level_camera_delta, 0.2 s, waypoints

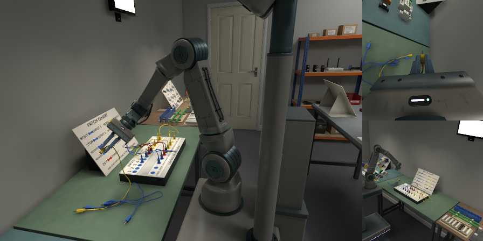R -326 377 792, -63 58 -52, -71 -70 8, 11. Base. Camera 639, -1 32 95, 100 5 0

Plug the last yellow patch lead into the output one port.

R494457516525481506489 B500500500
